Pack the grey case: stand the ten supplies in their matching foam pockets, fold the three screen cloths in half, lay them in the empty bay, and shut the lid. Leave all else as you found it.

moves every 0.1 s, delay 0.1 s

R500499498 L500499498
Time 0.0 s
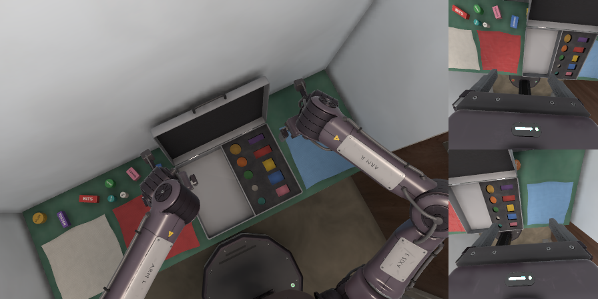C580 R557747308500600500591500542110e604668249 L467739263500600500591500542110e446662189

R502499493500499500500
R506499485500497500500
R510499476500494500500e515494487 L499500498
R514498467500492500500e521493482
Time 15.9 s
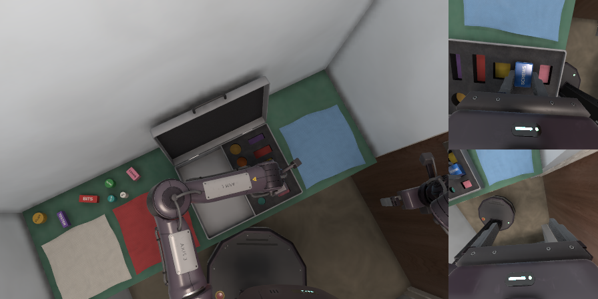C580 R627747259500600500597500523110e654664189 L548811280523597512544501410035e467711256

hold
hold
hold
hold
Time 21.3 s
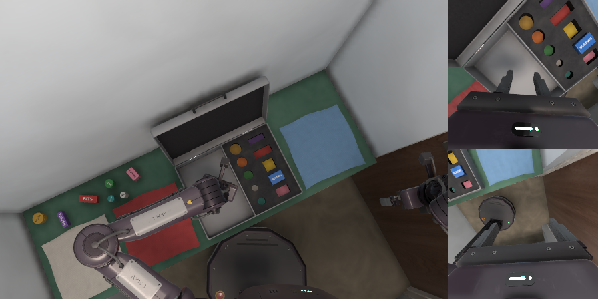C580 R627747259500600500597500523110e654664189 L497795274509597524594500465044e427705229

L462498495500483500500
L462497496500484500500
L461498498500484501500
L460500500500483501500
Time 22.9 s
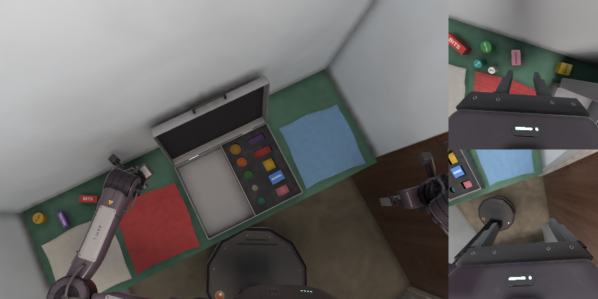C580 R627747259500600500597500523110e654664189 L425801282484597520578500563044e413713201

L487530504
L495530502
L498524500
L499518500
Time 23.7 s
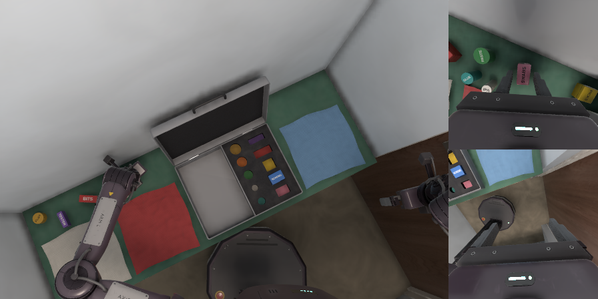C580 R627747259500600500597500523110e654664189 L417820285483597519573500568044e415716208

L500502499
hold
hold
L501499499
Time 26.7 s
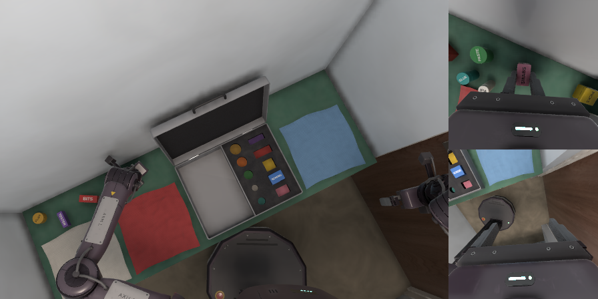C580 R627747259500600500597500523110e654664189 L418822285482596519573500569027e416716209

hold
hold
L501488498
L503477497
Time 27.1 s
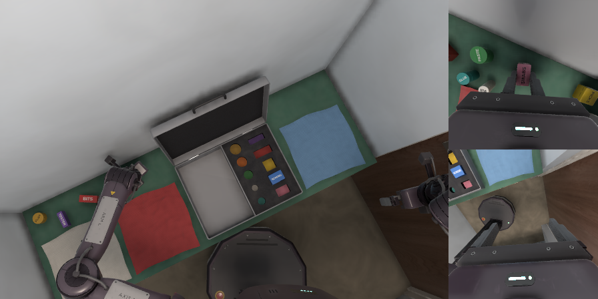C580 R627747259500600500597500523110e654664189 L418821285482597519573500569027e416716209

L506467496
L510462494500501500500
L517466494500505500500
L524475495500510500500
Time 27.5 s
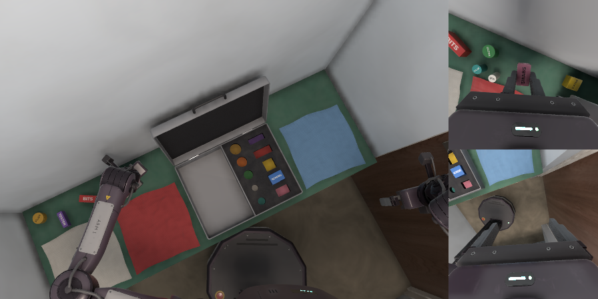C580 R627747259500600500597500523110e654664189 L421807283483597520574500567027e414715203

L531483496500514500500
L536489495499516500500
L538493495500516500500
L539494495500516500500
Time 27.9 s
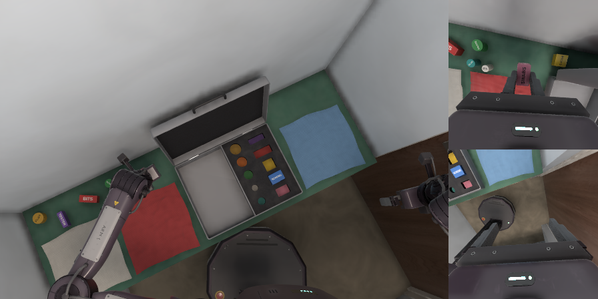C580 R627747259500600500597500523110e654664189 L435800281487597522587500550027e413714201

L539493494500517500500
L539493495500517500500e504495510
L538494495500516500500e504493513
L538493495500516500500
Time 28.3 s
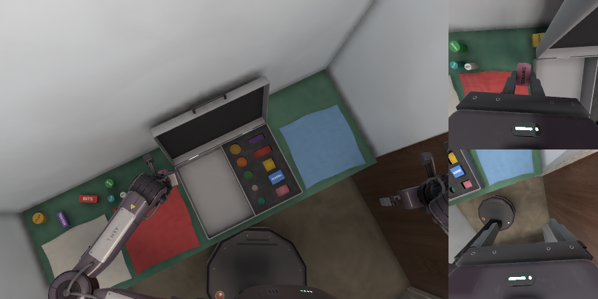C580 R627747259500600500597500523110e654664189 L452798279493596525596500526027e414713203

L539493494500516500500
L539493494500517499500
L538494494500517499500
L538494494500516500500
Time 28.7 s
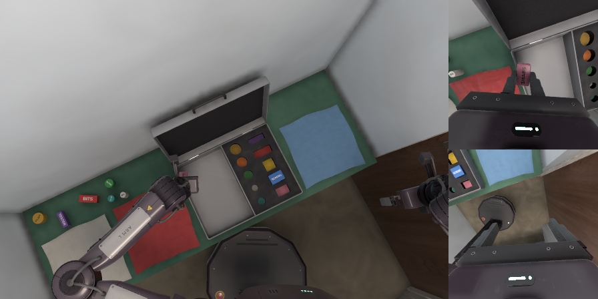C580 R627747259500600500597500523110e654664189 L469795277500596526600500501027e416711209

L539495494500516500500
L541496495500516500500e514492527
L542498495500517500500e517490529
L543499496500517500500e518494529
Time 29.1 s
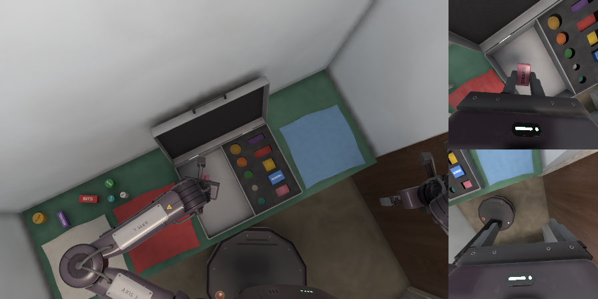C580 R627747259500600500597500523110e654664189 L487793274506597526597501476027e420709219

L543500495500516500500e521497530
L543500495500516499500e523497529
L543501495500516499500
L543501495500516500500
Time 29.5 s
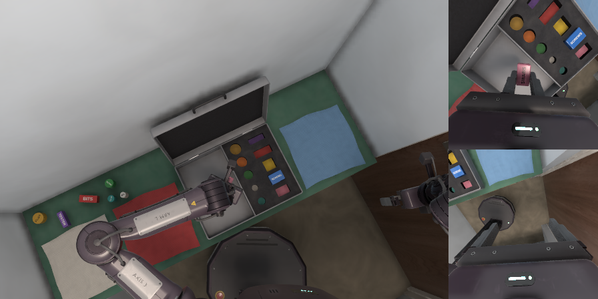C580 R627747259500600500597500523110e654664189 L506793273512597523588500453027e429706232

L543500496500517500500
L543500495500517499500e530497524
L543500495500516499500
L542500495500516500500
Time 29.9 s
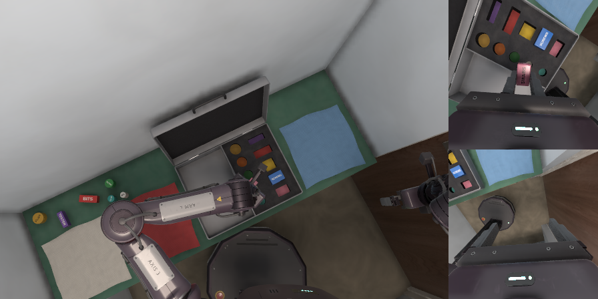C580 R627747259500600500597500523110e654664189 L525794271518597519573500432027e442706243

L542501495500516500500
L542501495500516499500
L538503495500517499500e533501514
L532506496501516500500e528501511
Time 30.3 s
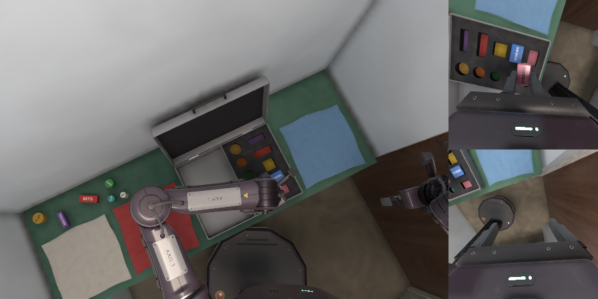C580 R627747259500600500597500523110e654664189 L545795269522597514554500416027e457706252

L522514497501509500500e521506508
L513523497500503500500
L505522498
L500518499
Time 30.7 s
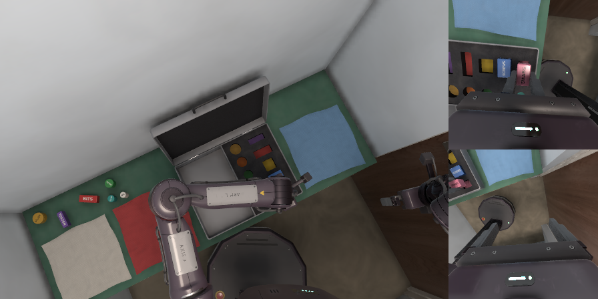C580 R627747259500600500597500523110e654664189 L554803267523597511543500410027e468709256

L499511499
L499506499
L499504499
L499503499
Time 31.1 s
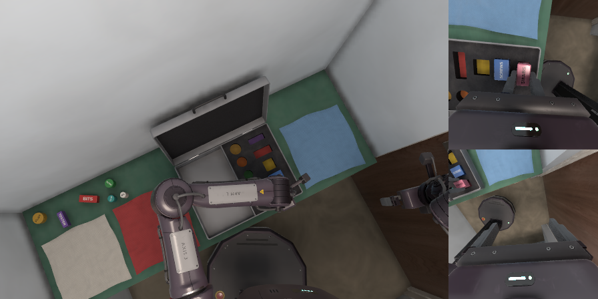C580 R627747259500600500597500523110e654664189 L554807268523597511543500410027e469712256

L499502499
L499501499
hold
L499500499
hold
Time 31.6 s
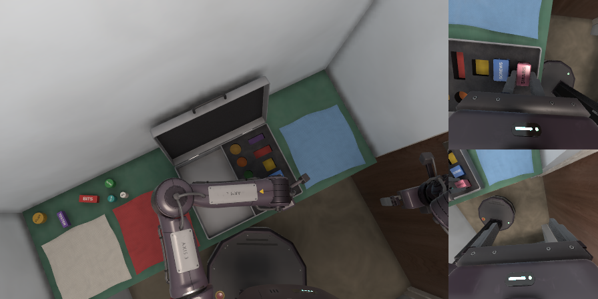C580 R627747259500600500597500523110e654664189 L554809268523597511543500410027e469713256

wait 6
L498500499
L497500499
hold
hold
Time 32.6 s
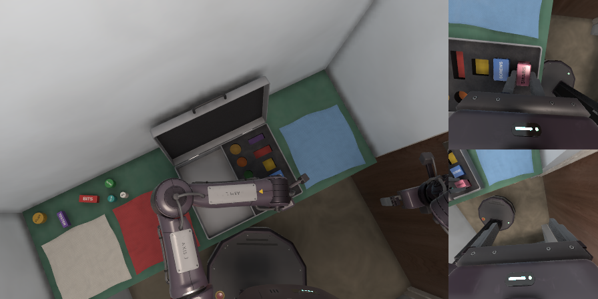C580 R627747259500600500597500523110e654664189 L553809268523597511543500410027e469713256

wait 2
L500500500
L500501500
L500502499
hold
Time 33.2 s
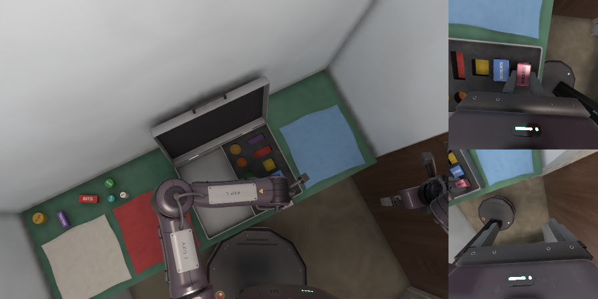C580 R627747259500600500597500523110e654664189 L553809268523597511543500410027e469714256

L499501499
hold
L499500499
L499501499
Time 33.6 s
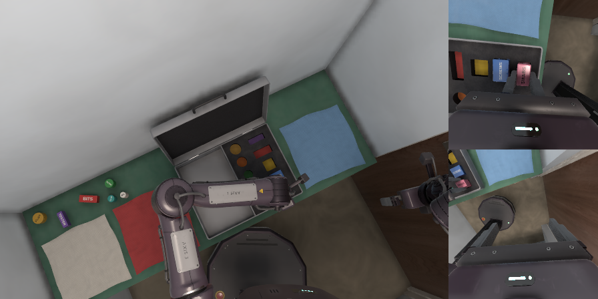C580 R627747259500600500597500523110e654664189 L554810268523597511543500410027e469714256

hold
L499502499
L499503499
L499503499
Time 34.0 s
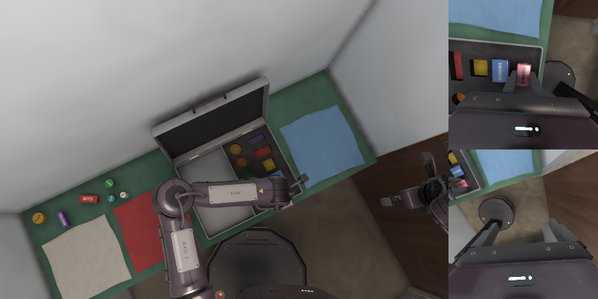C580 R627747259500600500597500523110e654664189 L554811268523597511543500410027e469715256

L499503499
L499503499
L499503499
L499502499
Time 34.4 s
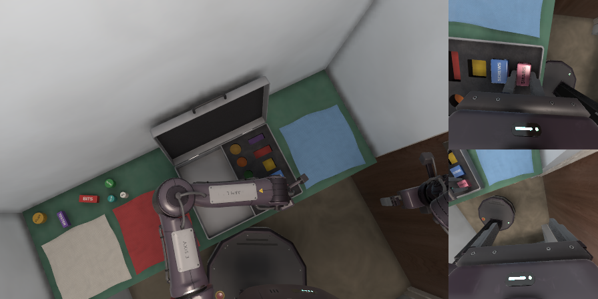C580 R627747259500600500597500523110e654664189 L554813268523597511543500410027e469716256

L499502499
hold
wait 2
L499500498500501500508
hold
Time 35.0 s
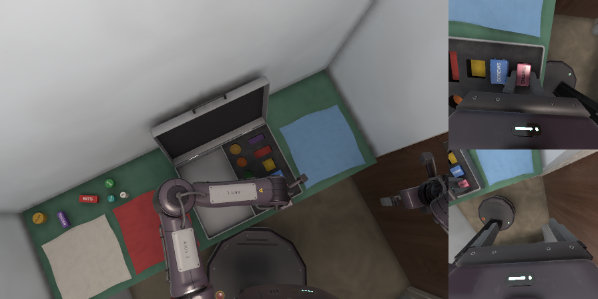C580 R627747259500600500597500523110e654664189 L554813268523597511543500410027e469716256

hold
L499499499
hold
hold
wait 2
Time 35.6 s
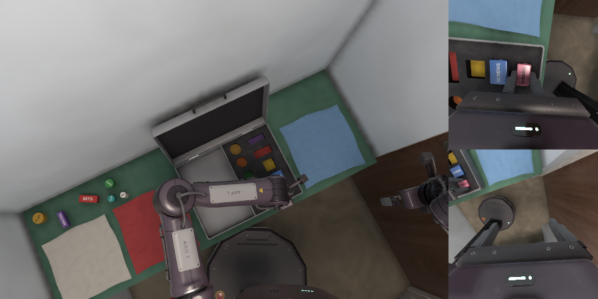C580 R627747259500600500597500523110e654664189 L554814268523597511543500409032e469716256

hold
hold
L498489499
Re499499503 L496477498e494486498
L490468498500499499500e488479496
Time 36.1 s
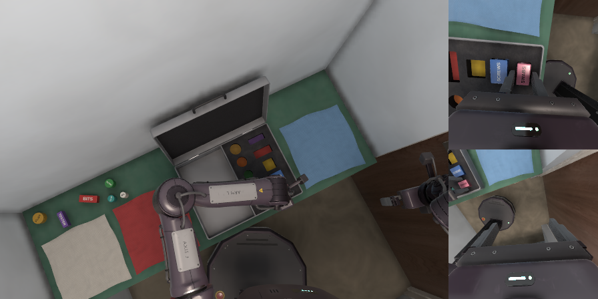C580 R627747259500600500597500523110e654664189 L553812268523597511542500409035e469715256

L482466498501499498503
L471475498502499497500
L461486499502498496505
L456494499503498495500
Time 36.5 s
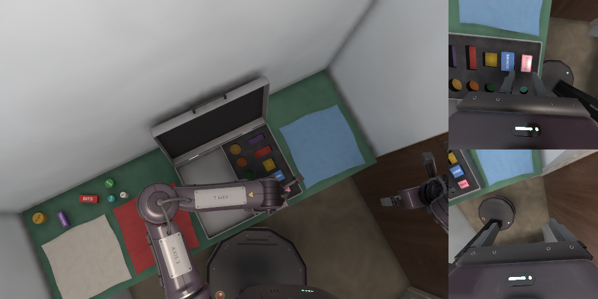C580 R627747259500600500597500523110e654664189 L546799267526596513544500410038e458708252

L455497499503498494500
L456497499503498495500e452503462
L456497499503498495505e457502458
L457497499503498495500
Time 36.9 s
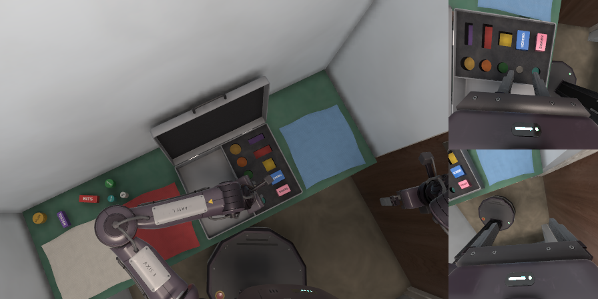C580 R627747259500600500597500523110e654664189 L526797267533593518547501412040e435709238

L456497499503498495500
L456497499502498495500
L456497500502498495504
L456497500503498495500
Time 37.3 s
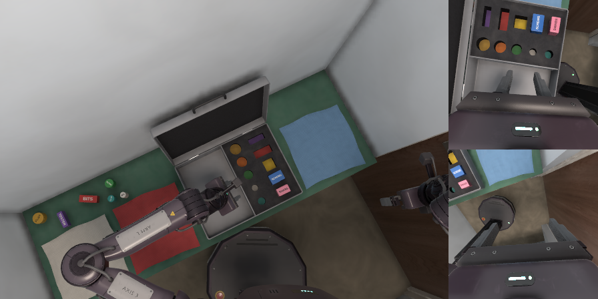C580 R627747259500600500597500523110e654664189 L507796268539589523549500413045e418712215

L456497499503498495500
L456497499503498495500
L457497500503498496504
L457497500503498496500
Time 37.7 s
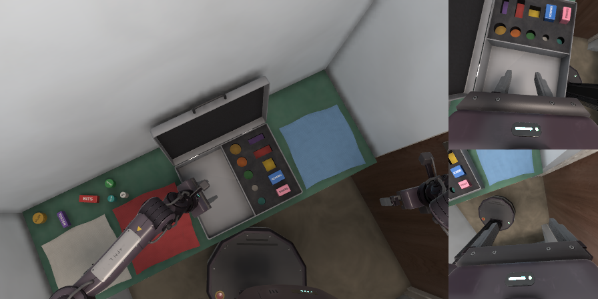C580 R627747259500600500597500523110e654664189 L487794268546584528552500415049e412716191

L457497501503498495500e501507469
L458499505503498495500e501506479
L459502510503498495500e501503490
L462507517503498494500
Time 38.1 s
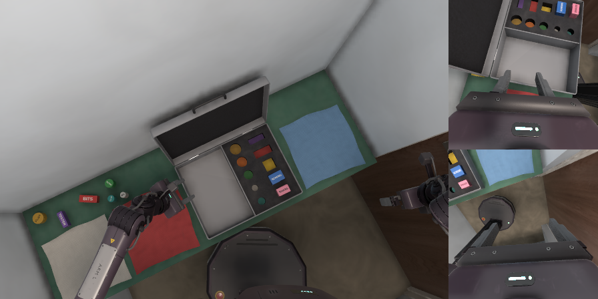C580 R627747259500600500597500523110e654664189 L468794269551579533554500416053e412719177

L467510524504499494503
L470512528504499495500
L471513529504498495500
L473516529504498495500
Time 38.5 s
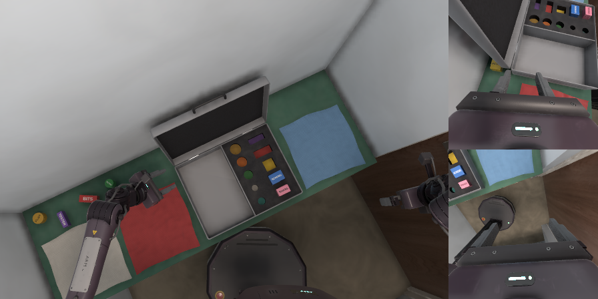C580 R627747259500600500597500523110e653664189 L453798280557573538556499417055e411718182

L478519528504498495500
L488522524
L498524519
L503521513
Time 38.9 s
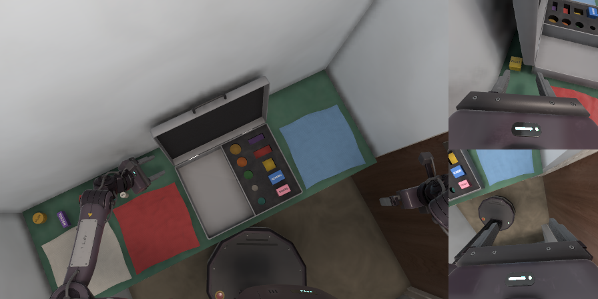C580 R626747259500600500597500523110e654664189 L443807292561567542557499418056e412717196

L504516509
L503512505
L503509503
L502507502
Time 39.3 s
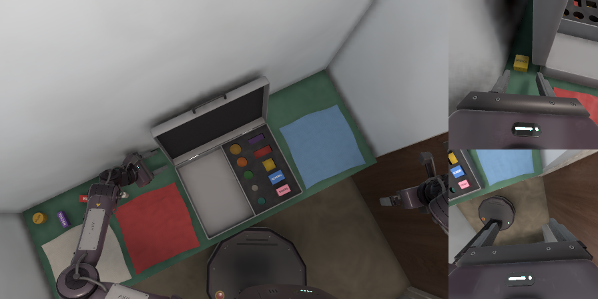C580 R627747259500600500597500523110e654664189 L444815297561567543558499418056e414720205

L502506502
L501505501
L502503501
L501502500
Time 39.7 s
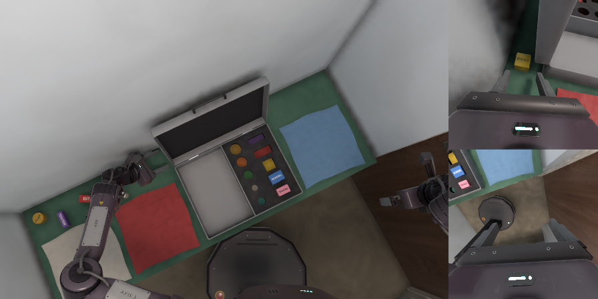C580 R627747259500600500597500523110e654664189 L445818298561567543558499418056e415721207

hold
L501499499
L501499499
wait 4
L501499499
L502499499
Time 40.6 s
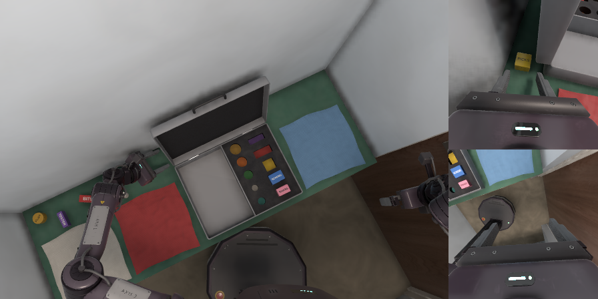C580 R627747259500600500597500523110e654664189 L445819299561567543558499418056e416721208

hold
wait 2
L502499499
L503500500
L504501501500500500497
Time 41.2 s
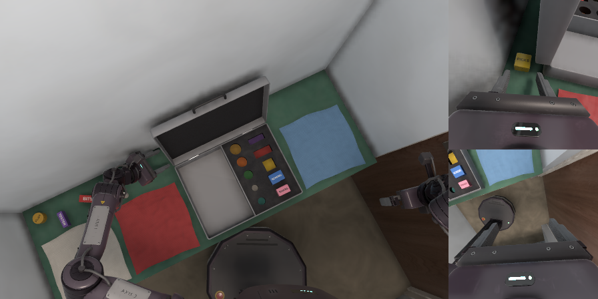C580 R627747259500600500597500523110e654664189 L445819299561567543558500418056e416721208

L504502502
L504502502
L505502502501501500500
L505502501
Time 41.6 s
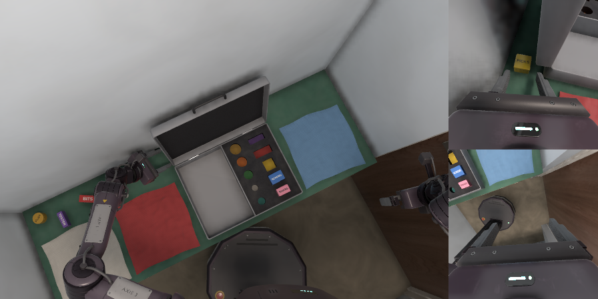C580 R627747259500600500597500523110e654664189 L447820300561567543558499418056e416722209

L505501501
L505500502
L505500502
L505500502
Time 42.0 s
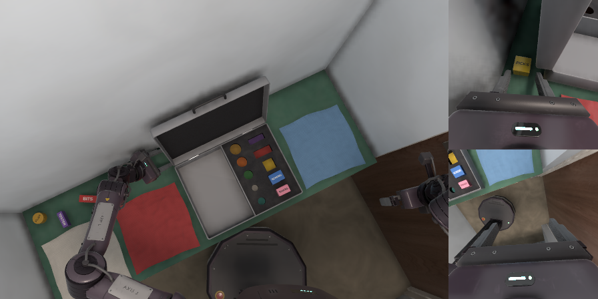C580 R627747259500600500597500523110e654664189 L449821301561566543557500418053e417723211

L506500503
L505500503
L504500502
L503499501
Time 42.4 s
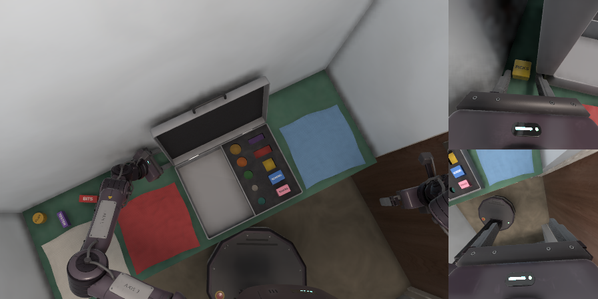C580 R627747259500600500597500523110e654664189 L451822302561566543557500418053e418723212

L502499500
hold
hold
L501499499500500500497
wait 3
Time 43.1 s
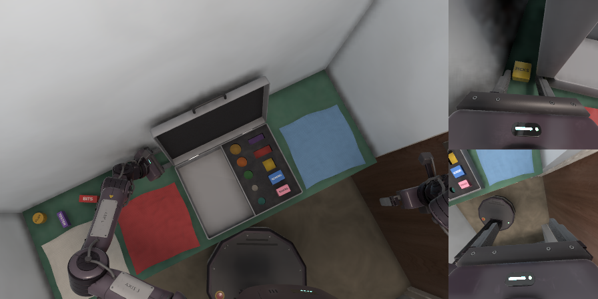C580 R627747259500600500597500523110e654664189 L452822303561566543557500418053e418724213

hold
L501499499500500500497
hold
L500499499500500500497
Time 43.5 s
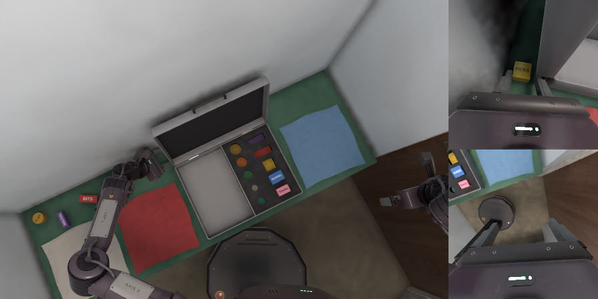C580 R627747259500600500597500523110e654664189 L452822303561566543557500418047e418724213

hold
L501499499500500500497
hold
L501499499500500500497
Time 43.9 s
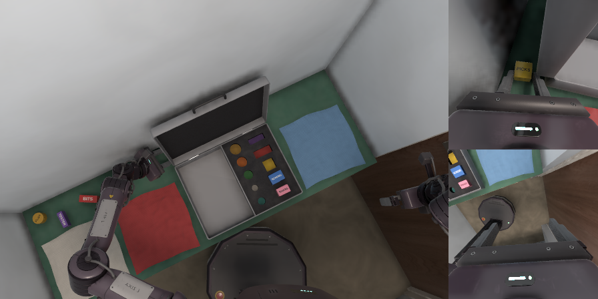C580 R627747259500600500597500523110e654664189 L452822303561566542557500418041e418724213

hold
L500499499500500501497
hold
L500499499500500500497
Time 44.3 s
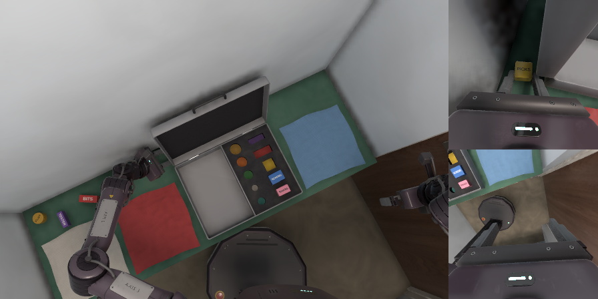C580 R627747259500600500597500523110e654664189 L452822303561567542557500418037e418724213

hold
hold
L500497498
L498496497
L495495495
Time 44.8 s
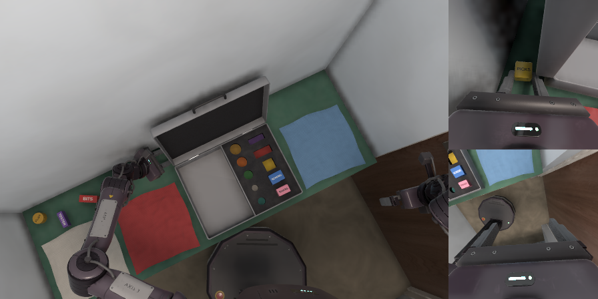C580 R627747259500600500597500523110e654664189 L451822303561567542557500418037e418723213

L494495494
L492494493
L490493492
L488492491
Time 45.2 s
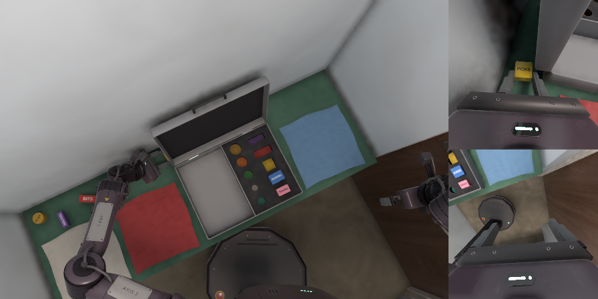C580 R627747259500600500597500523110e654664189 L448820300561567542557500418037e416722210

L489491490
L489488490
L490485490
L493482489
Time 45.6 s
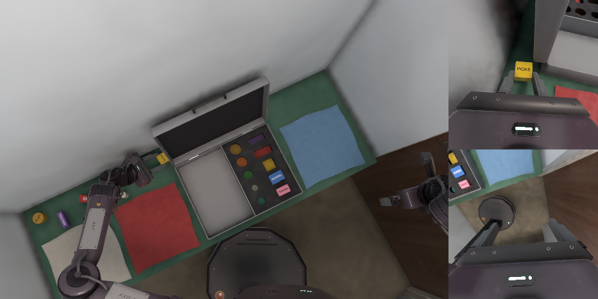C580 R627747259500600500597500523110e654664189 L443815296561567542557500418037e415720205

L497478488
L501472483
L505468476
L515473472501501500500
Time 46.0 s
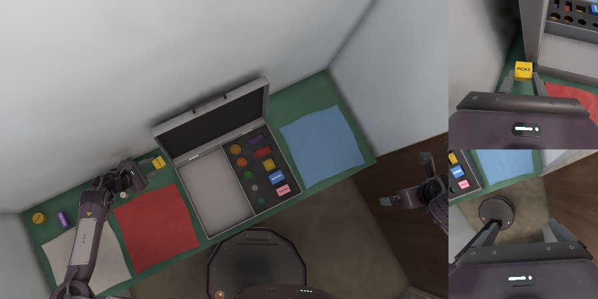C580 R626747259500600500597500523110e654664189 L441805290561567543557500418037e412718195

L525480470500503500500
L530486470500504500500
L533490471500504500500
L536492474500504500500e501504481
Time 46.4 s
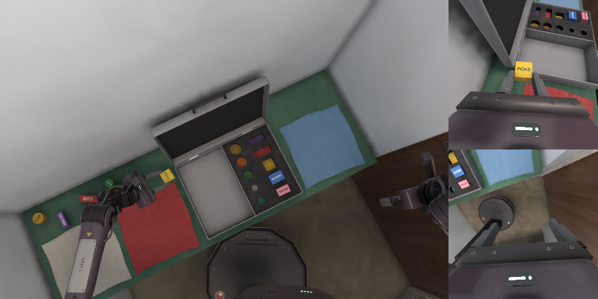C580 R627747259500600500597500523110e654664189 L452797277562567540554500416037e411717180

L538492479500504500500e501506487
L540494489500503499500
L542497499500502499500
L543499507500502500500
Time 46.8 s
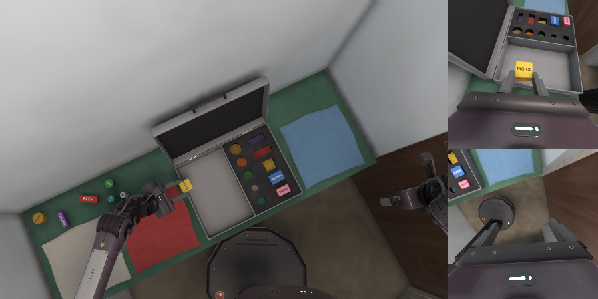C580 R627747259500600500597500523110e653664189 L469795270564567538550500413037e412719173

L542500511
L542500512500501500500
L542499511
L542499511500501500500
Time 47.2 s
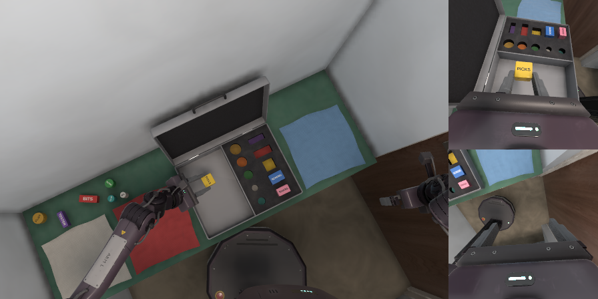C580 R627747259500600500597500523110e653664189 L488795275565567536548500412037e411717186

L541499512500502500500
L541500512
L541500512501501500500e511497544
L542499512e515496543
